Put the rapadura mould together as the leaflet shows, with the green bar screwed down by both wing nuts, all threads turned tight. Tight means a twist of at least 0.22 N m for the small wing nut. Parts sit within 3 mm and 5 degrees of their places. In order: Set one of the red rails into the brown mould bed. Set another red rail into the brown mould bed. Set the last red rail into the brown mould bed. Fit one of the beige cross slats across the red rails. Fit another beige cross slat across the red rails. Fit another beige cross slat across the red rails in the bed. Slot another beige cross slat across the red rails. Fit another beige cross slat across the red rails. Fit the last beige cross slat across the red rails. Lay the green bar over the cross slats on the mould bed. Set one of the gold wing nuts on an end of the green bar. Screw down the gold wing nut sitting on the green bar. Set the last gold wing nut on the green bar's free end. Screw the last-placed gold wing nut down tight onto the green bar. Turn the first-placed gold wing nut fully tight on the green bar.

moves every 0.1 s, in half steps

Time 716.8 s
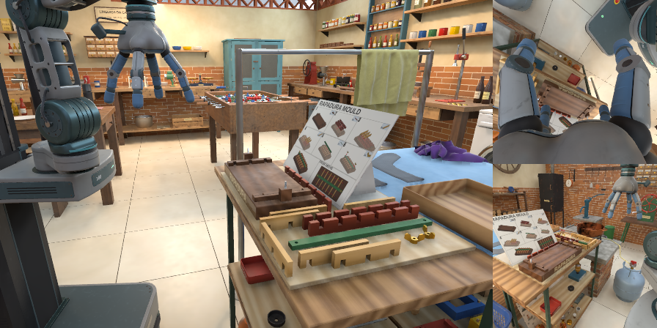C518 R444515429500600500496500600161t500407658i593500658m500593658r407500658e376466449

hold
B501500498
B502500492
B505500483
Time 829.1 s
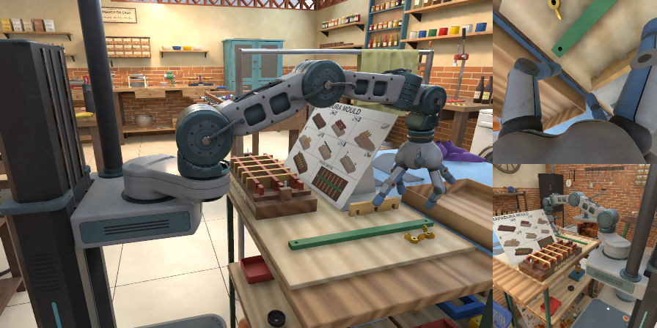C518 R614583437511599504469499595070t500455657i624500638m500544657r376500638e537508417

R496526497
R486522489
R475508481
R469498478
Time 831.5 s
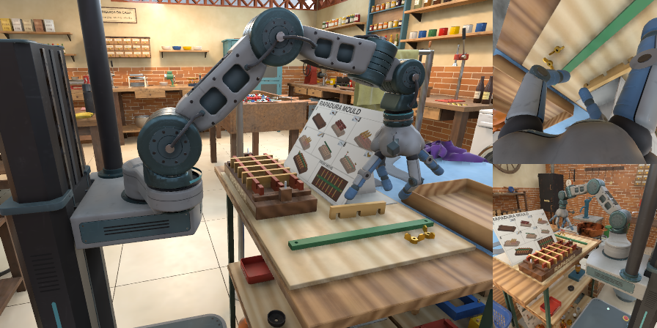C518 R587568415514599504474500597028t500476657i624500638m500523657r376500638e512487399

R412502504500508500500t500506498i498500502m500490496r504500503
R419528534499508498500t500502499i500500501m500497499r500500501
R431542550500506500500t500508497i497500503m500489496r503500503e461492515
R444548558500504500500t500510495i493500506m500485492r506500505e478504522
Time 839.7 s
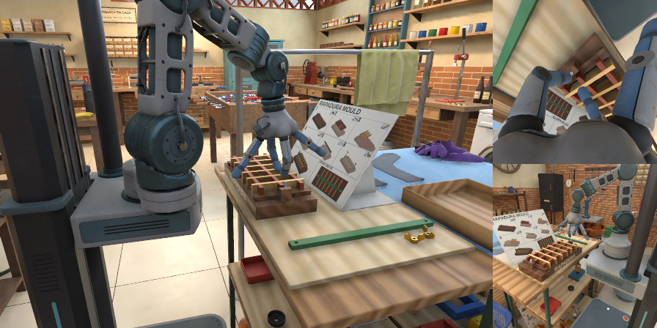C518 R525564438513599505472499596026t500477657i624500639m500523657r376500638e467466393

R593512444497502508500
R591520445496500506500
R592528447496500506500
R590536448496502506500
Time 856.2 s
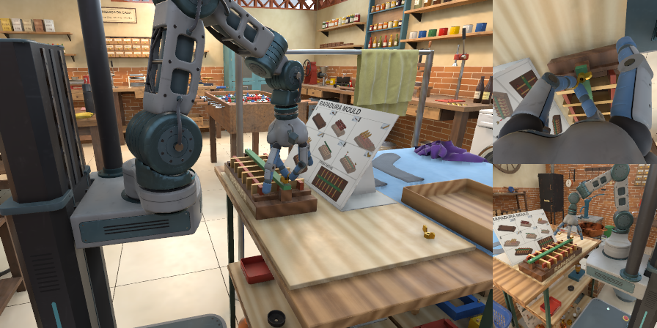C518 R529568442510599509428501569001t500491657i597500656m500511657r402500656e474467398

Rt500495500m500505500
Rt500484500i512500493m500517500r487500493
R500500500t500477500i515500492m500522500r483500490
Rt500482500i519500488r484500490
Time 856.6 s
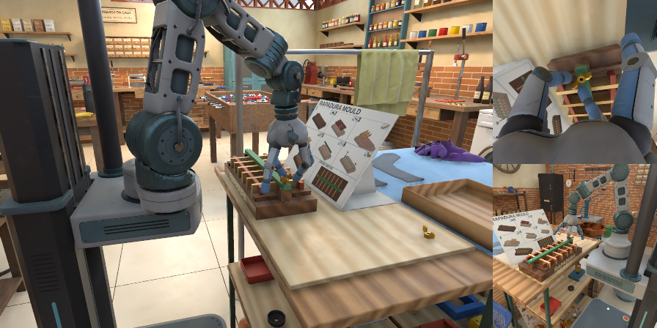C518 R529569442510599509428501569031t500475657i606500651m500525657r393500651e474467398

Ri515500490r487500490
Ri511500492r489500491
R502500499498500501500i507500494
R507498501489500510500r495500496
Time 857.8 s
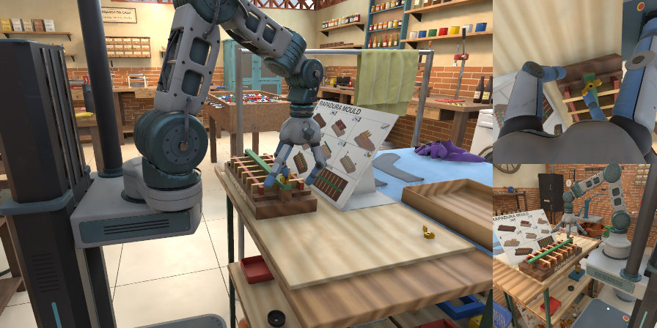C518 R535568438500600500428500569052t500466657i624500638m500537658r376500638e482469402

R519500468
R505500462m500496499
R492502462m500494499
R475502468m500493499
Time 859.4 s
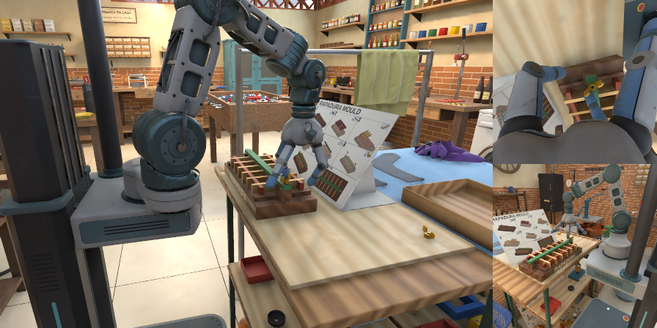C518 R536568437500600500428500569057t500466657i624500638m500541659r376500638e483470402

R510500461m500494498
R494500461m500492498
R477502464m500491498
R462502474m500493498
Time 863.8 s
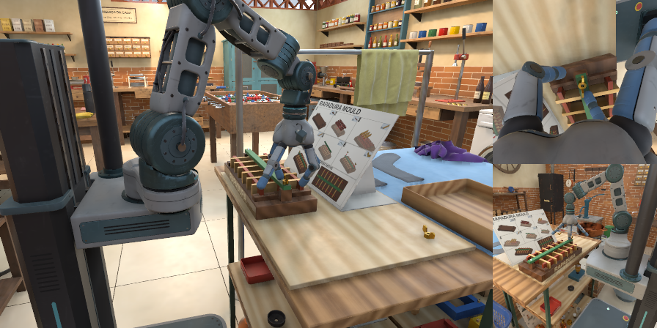C518 R530569438500600500428500569053t500466657i624500638m500537658r376500638e479469401

hold
R502480499t500505500m500494500
R506462495500506500500t500512500m500487499
R526460476500524500500t500512500m500498499
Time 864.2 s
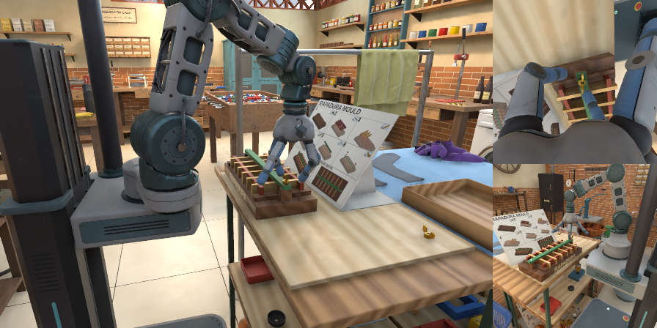C518 R530565438500600500429500570044t500471657i624500638m500534659r376500638e478468400

R550472457500544500500t500512500
R565490442500556500500t500504498i499500501m500488496r501500501
R569504438498560501500t500504500i500500499m500494500r500500499
R570510440498562501500m500489501r500500499
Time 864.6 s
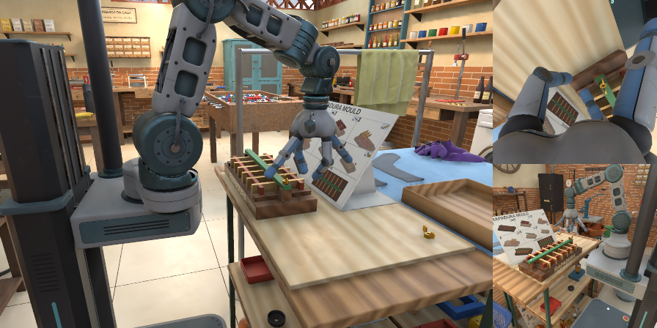C518 R542562427500600500459500591025t500481656i623500639m500525656r376500639e483469398

R571512441500562500500t500501500i500500499m500497500r500500499
R570514444499564498500t500511494i498500502m500483492r502500502
R571516450499564498500t500500501i501500500m500496500r499500500
R572518457499562498500t500497502r499500500e554528495
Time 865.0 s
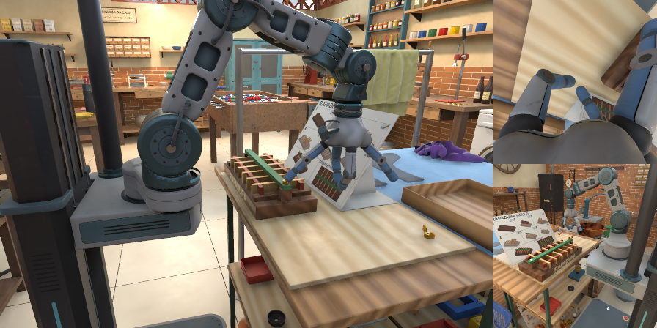C518 R557565415499600500506500600008t500488655i623500639m500514654r377500639e493473397

R572520461499562498500m500503504
R571522464499562498500t500506497i497500503m500492496r503500503
R573524472499562498500t500499500i499500500m500500501r501500500
R573528476499562498500t500498501
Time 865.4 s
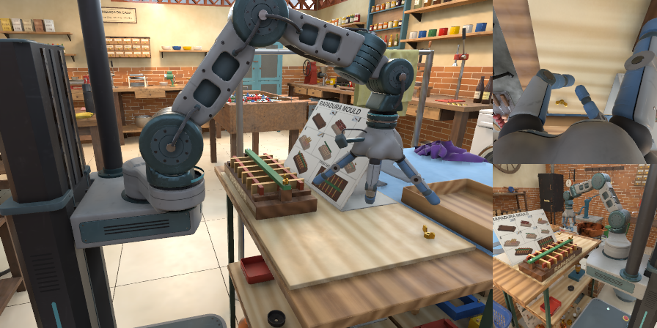C518 R573570407499600500550500587008t500486656i623500639m500514655r377500639e506480397

R573528481499562498500
R574530487499562498500m500502501r499500499
R574532492499562498500
R574536496499562498500
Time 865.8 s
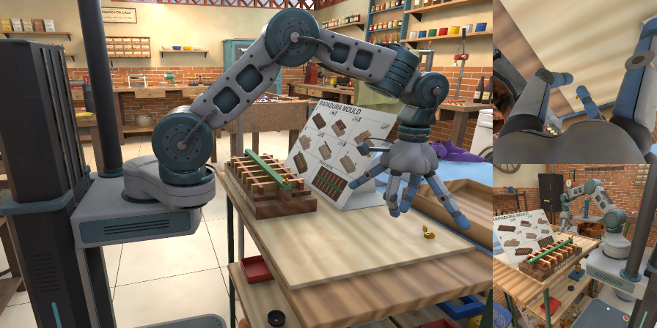C518 R588576403499600500583501555016t500483657i624500639m500517658r376500639e521488398

R573536499499562498500
R572536501499560498500e557558516
R566532502500554496500e554558513
R550526502501542497500
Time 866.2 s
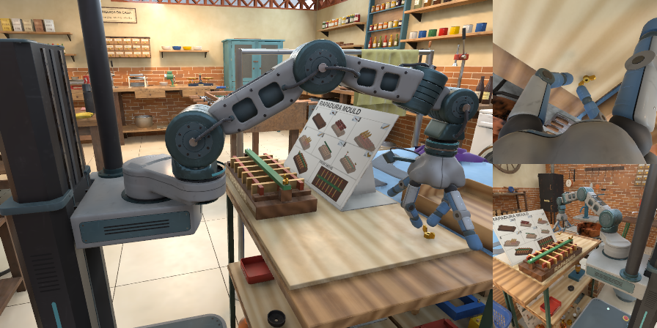C518 R604584403499600500599501514016t500483657i624500639m500518658r376500638e534501401

R534516501499528498500
R518508500499514498500
hold
R500500500
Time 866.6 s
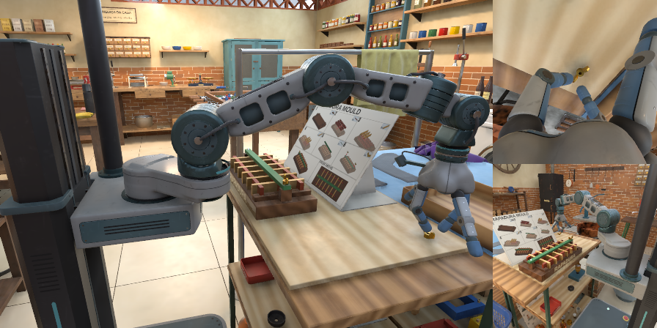C518 R608586403500600500600500500016t500483657i624500639m500518658r376500638e538505403

hold
hold
hold
R500510500500502500500
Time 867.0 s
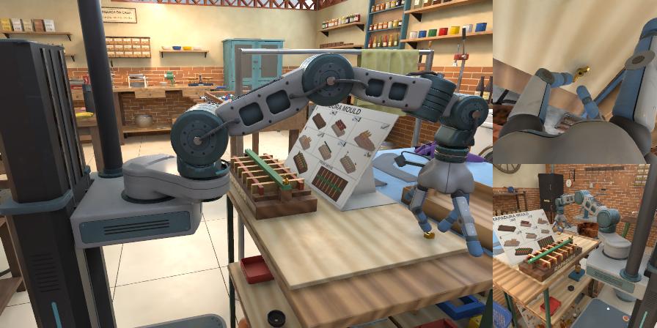C518 R608586403500600500600500501016t500483657i624500639m500518658r376500638e538505403

R500522500
R500528500500502500500
R500522500t500505500m500494500
R500514500
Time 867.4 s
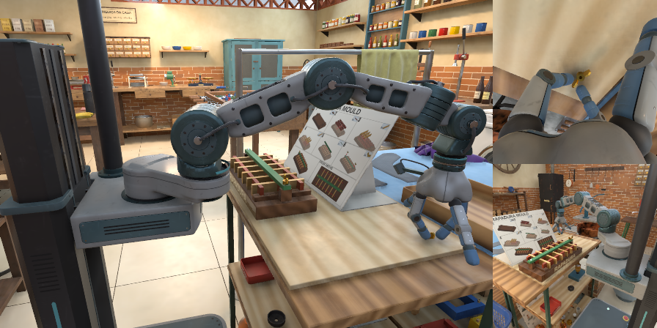C518 R608591403500600500600500499011t500485658i624500639m500515658r376500638e539507403

Rt500505500m500494500
R500500500t500505500m500494500
Rt500505500m500494500
Rt500506500m500495500
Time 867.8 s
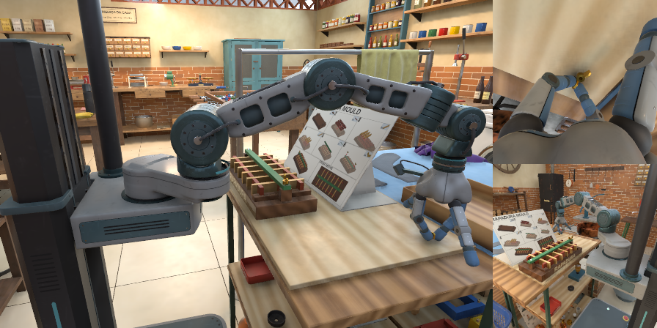C518 R608591403500600500600500499001t500490658i624500639m500510659r376500638e539507403

Rt500503498m500495497
Rt500505496i498500502m500490493r503500502
R500498500t500507494i493500506m500486490r507500506
R500480500i493500506m500487492
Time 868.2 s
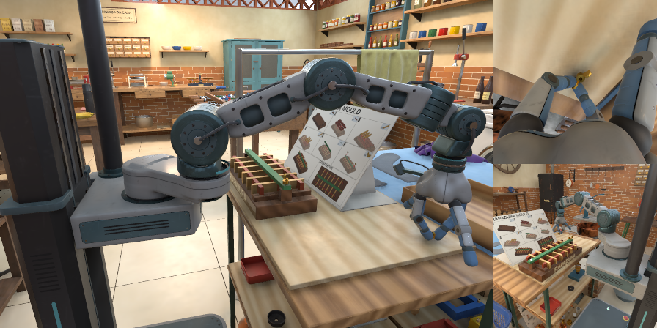C518 R608591403500600500600500499000t500491657i620500642m500509657r381500642e539507403

R498458501t500508496i493500506r507500505
R493430504500496500500i493500505r507500505
R485412510500490500500i493500505r507500505
R467408519500480500500i493500505r507500505
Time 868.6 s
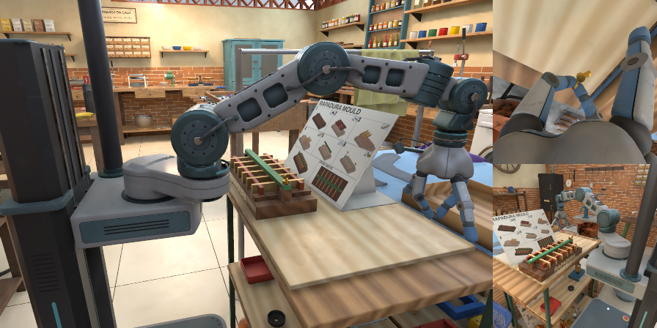C518 R606576404501600500600499504000t500491657i611500648m500509657r389500648e535500403

R448418531498468501500i493500505r507500505e448442504
R429434541499456503500r507500504
R416452547499450503500i499500501r507500504
R411462550499446503500i502500498
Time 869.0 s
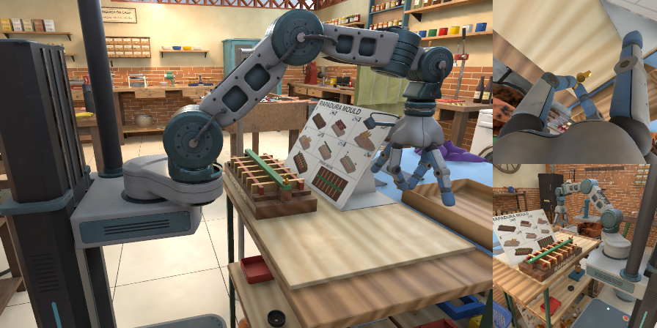C518 R591563413501600499593500536000t500491657i607500652m500509657r397500653e522487404

R407466552499444503500r505500503
R408468553501444502500
R408470553501444502500
R409470555499444503500
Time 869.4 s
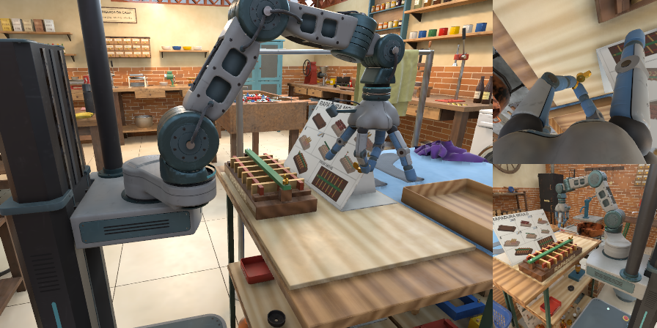C518 R572556425501600499571500570000t500491657i609500651m500509657r401500656e505476405

R410472557500442504500
R413476562500442504500
R415480566499442503500
R417484571499444503500
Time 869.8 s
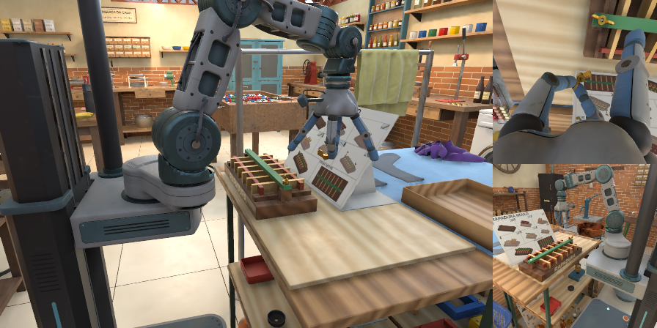C518 R553551438501600498536501593000t500491657i609500650m500509657r401500656e492470406

R422490576500444504500
R426494580500444504500
R431498584499444503500
R434504587499446503500
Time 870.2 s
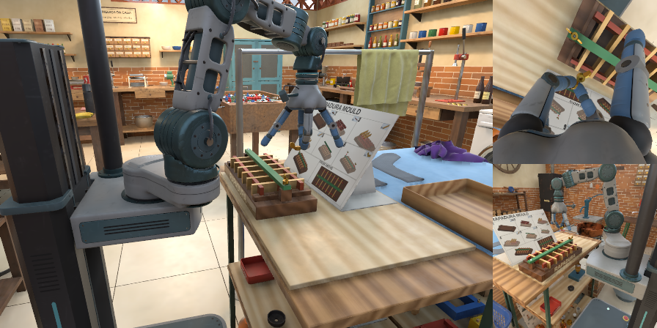C518 R538550456500600498495502600000t500491657i609500650m500509657r401500656e487468409

R440510589499448503500
R445514591499450503500e508510543
R449516593501452502500e509512549
R452520596501452502500e511516557
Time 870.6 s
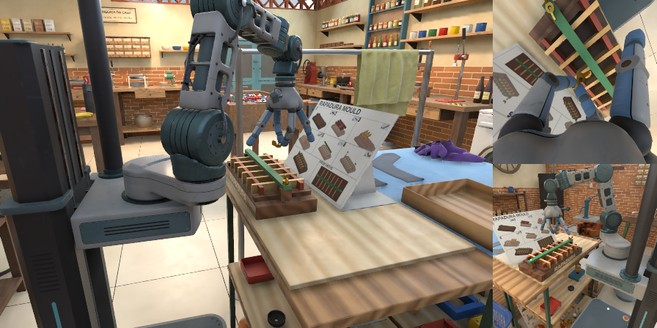C518 R527553476500600497459503591000t500491657i609500650m500509657r401500656e488470418

R454522595501454502500e516512566
R455526597501454502500e513518570
R456524599501454502500e509520572
R456522594501454502500
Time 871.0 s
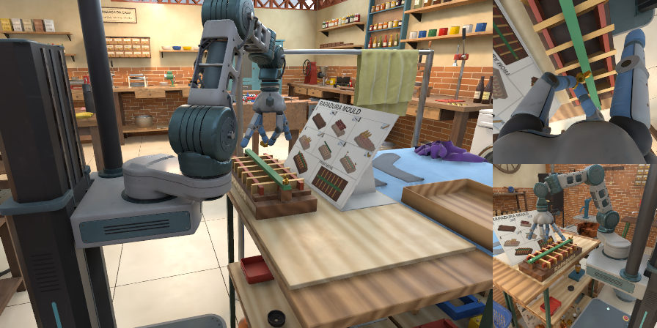C518 R517558496499600496430502572000t500491657i609500650m500509657r401500656e490473433

R457524596501454502500
R458526598501454502500
R455524597501454502500
R457522591501456502500
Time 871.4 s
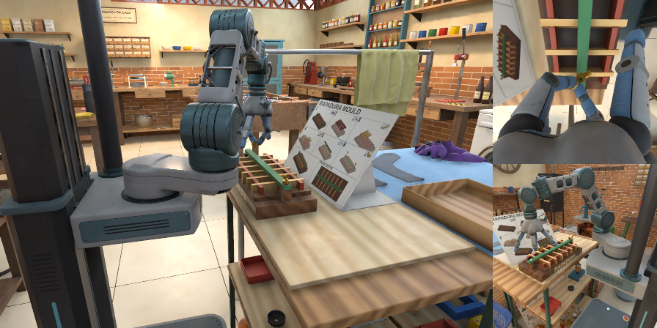C518 R508563517499600495410501544000t500491657i609500650m500509657r401500656e492478450

R462520584501460502500
R470516565503468501500
R480510544503478501500
R490504521
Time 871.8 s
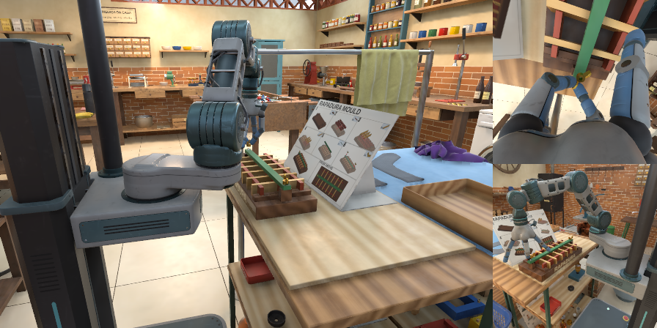C518 R502566530499600496403500524000t500491657i609500650m500509657r401500656e491482463

hold
R500500500
hold
hold
R500500500504500498500
